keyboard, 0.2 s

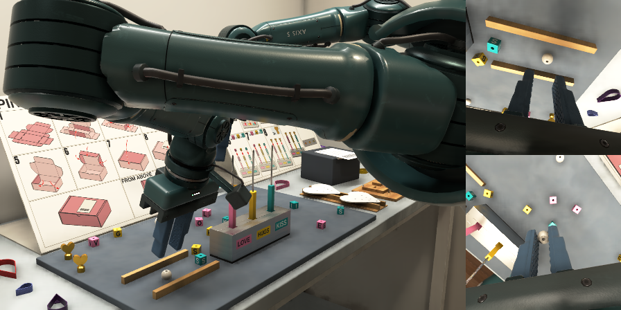R -27 209 940, -17 98 -5, -35 -1 94, 14. L -95 301 718, -26 94 23, -63 2 -77, 25. Base. Camera 370, 0 22 98, 100 -1 0

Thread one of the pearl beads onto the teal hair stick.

R> d27 r35 s10 x3
